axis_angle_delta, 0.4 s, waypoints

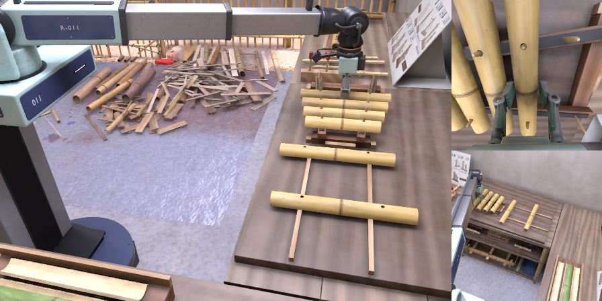R 904 353 74, 0 0 -100, -1 100 0, 46. Camera 889 -838 670, -25 79 -56, 96 26 -6

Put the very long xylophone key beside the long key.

position: -0.1 -1.0 3.0; rotation: -0.99 -0.10 0.11 0.1
